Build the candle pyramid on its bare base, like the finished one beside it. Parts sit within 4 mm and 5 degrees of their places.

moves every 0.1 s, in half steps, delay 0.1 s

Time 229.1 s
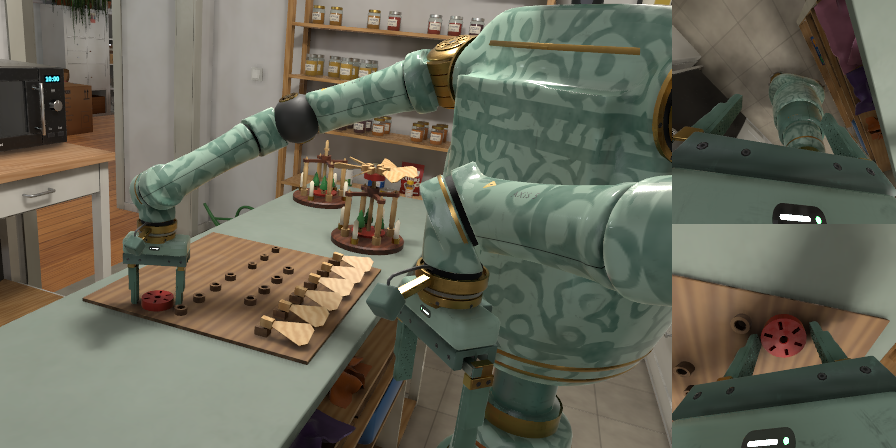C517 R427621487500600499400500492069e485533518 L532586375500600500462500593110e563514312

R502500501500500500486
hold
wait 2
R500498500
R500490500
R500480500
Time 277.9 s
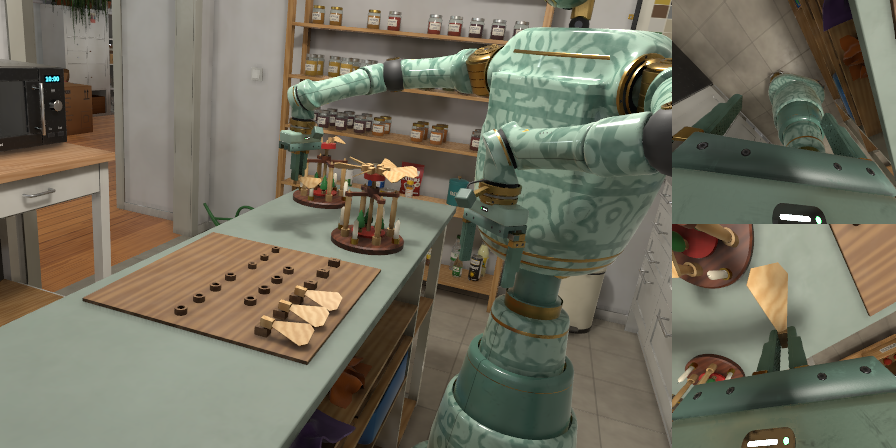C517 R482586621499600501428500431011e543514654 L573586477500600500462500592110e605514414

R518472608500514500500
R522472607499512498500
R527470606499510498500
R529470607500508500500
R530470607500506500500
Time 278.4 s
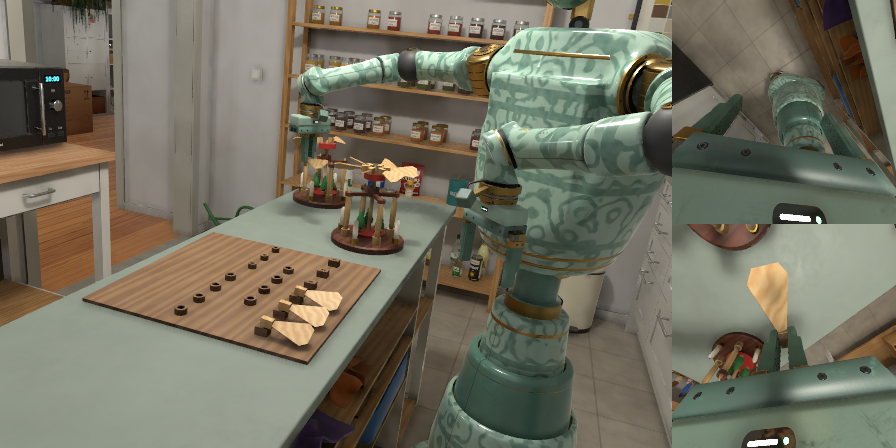C517 R487579649500600500421500439011e555506663 L573586477500600500462500592110e605514414

R533472606500506500500
R535472605
R538472603501504498500
R538472603501504498500e530492511
R538476603500504500500
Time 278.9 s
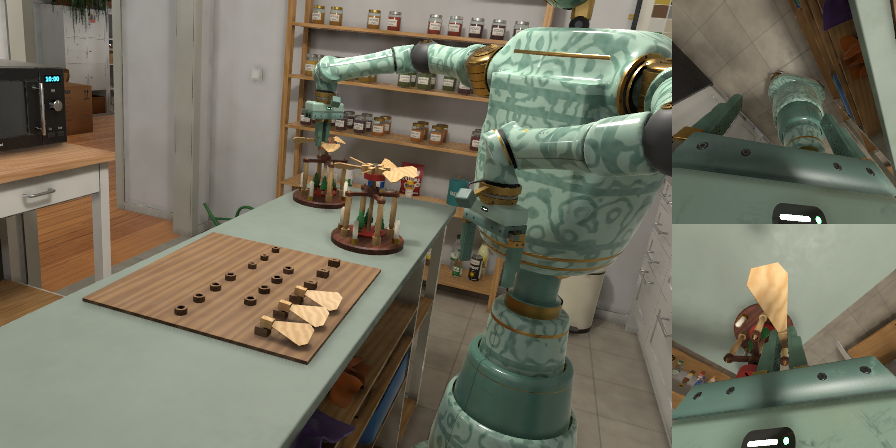C517 R496572677500600500418500443011e566500668 L573586477500600500462500592110e605514414

R534482596500504500500
R532488587
R521498561
R512504537
R504506514
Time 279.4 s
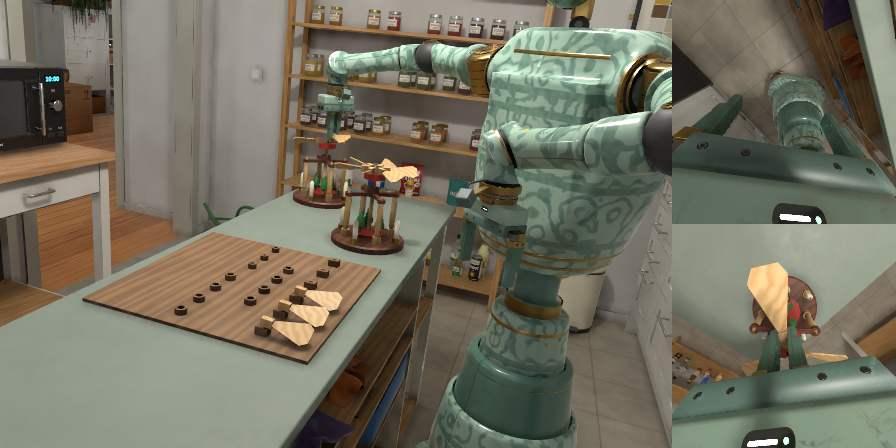C517 R504569698500600499417500444011e569500669 L573586477500600500462500592110e605514414

hold
R502500501
R502498501500502500500
hold
hold
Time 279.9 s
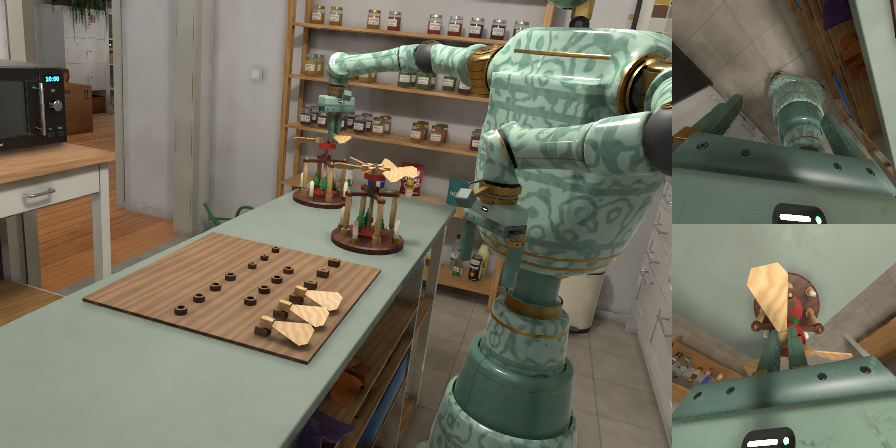C517 R504570699500600500416500445011e569500669 L573586477500600500462500592110e605514414

hold
hold
R501500498
hold
R501498498
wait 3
R500500500498500499500
R499502502494500498500
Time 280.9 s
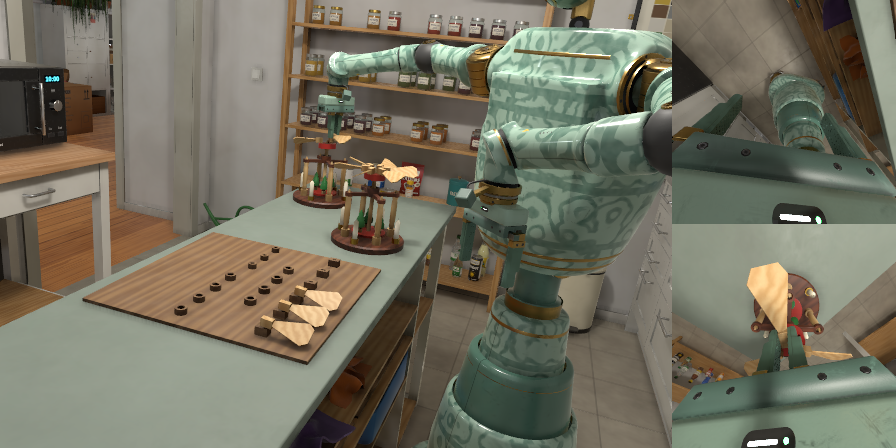C517 R504569699500600500416500445011e569500669 L573586477500600500462500592110e605514414

R499502504491498495500
R499504504491498495500
R499504502493498496500
R499504502
R500504500
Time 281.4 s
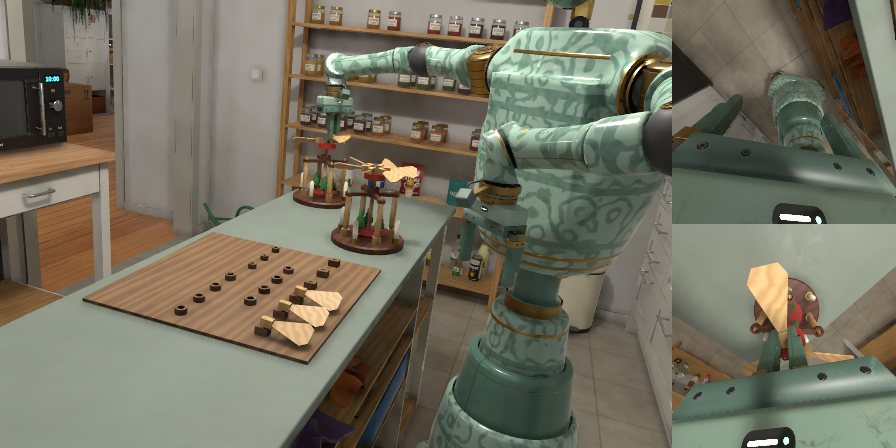C517 R504570699503600493417499444011e564502668 L573586477500600500462500592110e605514414

R502506499
R502506499
R502506501
R500506500
R501506498502502501500
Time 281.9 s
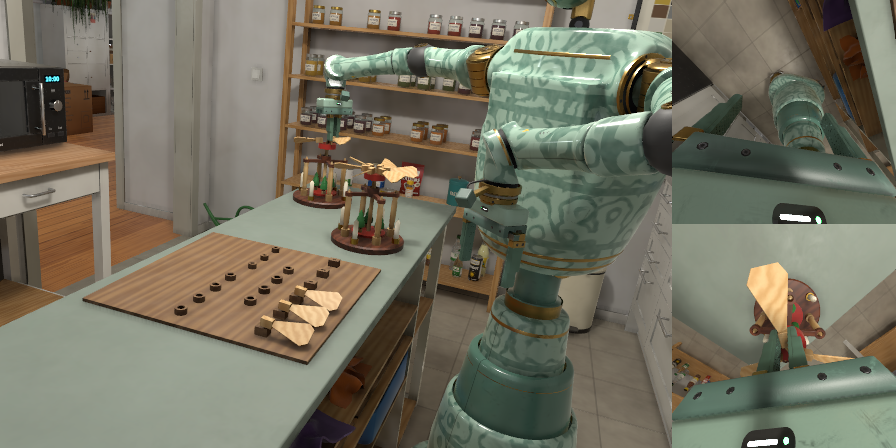C517 R504572699504600493417499444011e563503667 L573586477500600500462500592110e605514414

R501504498505502504500
R501504498505500504500
R502504499505500504500
R501504498506500502500
R500502500506502502500
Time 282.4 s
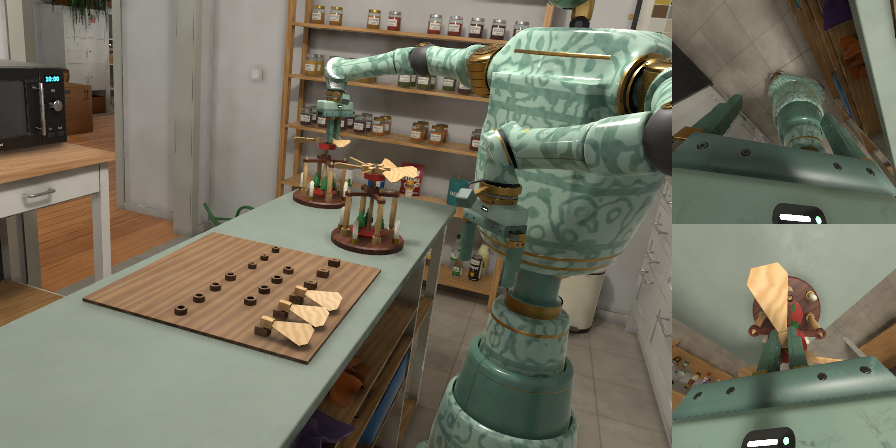C517 R504574699501600496417499445011e566502668 L573586477500600500462500592110e605514414

R500502500504502501500
R502502499504500501500
hold
hold
hold
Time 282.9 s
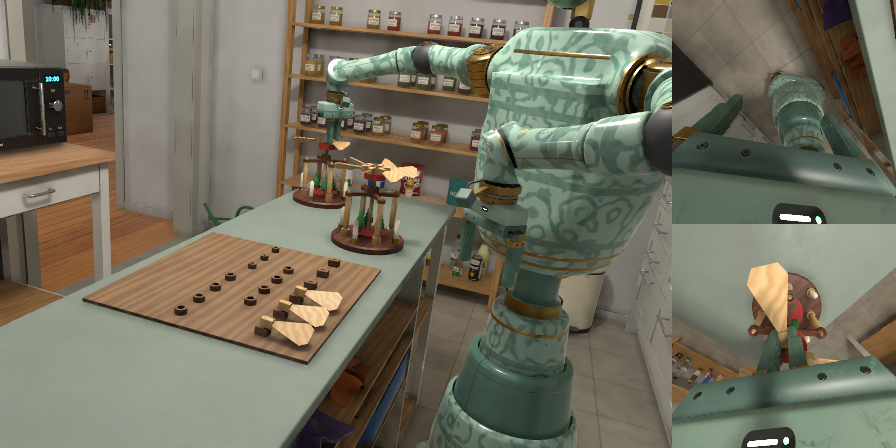C517 R504574699500600500416500445011e567501669 L573586477500600500462500592110e605514414

R500500500500500500510
R500500500500500500503
R502492501
R502480501
R499468496
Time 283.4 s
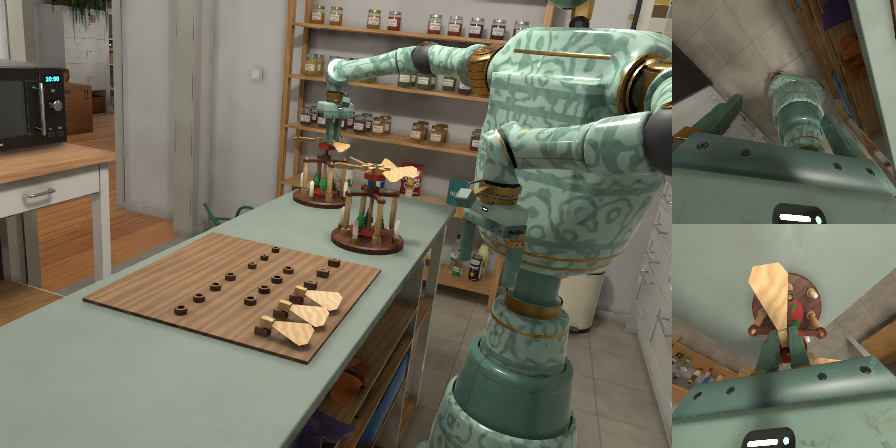C517 R504574699501600500416501445014e567501669 L573586477500600500462500592110e605514414

R498464487
R492470464500496500500
R482482434500492500500
R475494409502490501500
R473504396501490502500
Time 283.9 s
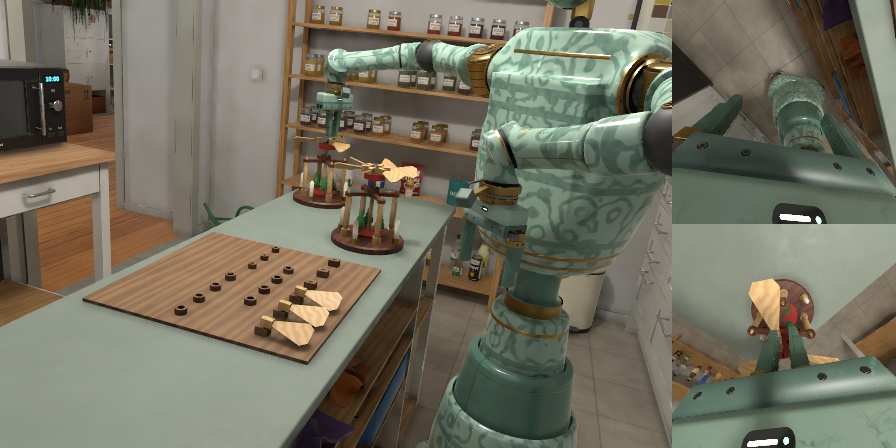C517 R502567692500600501418501443014e570498670 L573586477500600500462500592110e605514414

R474510392499488502500
R475514390500488500500
R477516389500488500500
R479518387499488502500
R484518387499488502500
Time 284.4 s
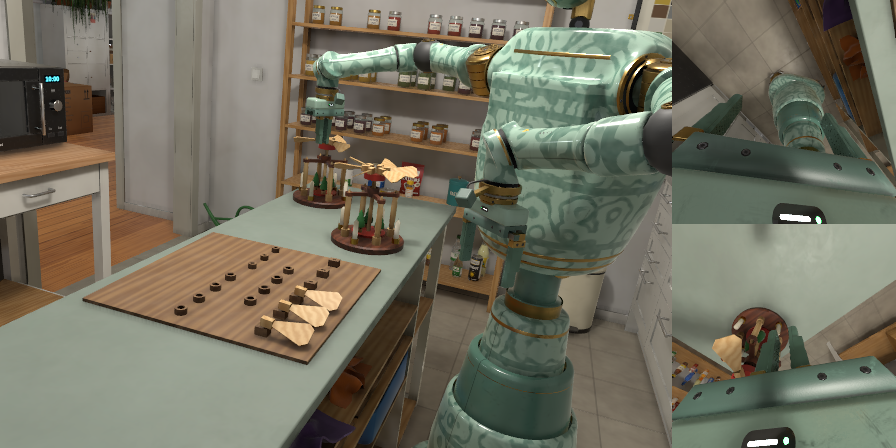C517 R495570664499600502424501435014e567499668 L573586477500600500462500592110e605514414

R486518387500488500500
R488518388500490500503
R488520388499490502500
R490518388499490502500
R492518387499488502500
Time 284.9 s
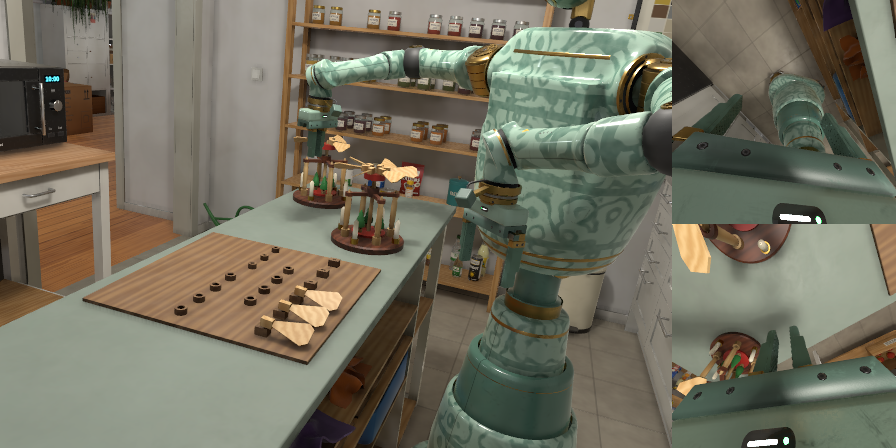C517 R491575634498600502431500428017e557505664 L573586477500600500462500592110e605514414

R492520387502488501500e446530463
R492520387502490501500e442528456
R492520387501490502503e440524449
R497522386499488502500e443526445
R496520388499488502500e445530440
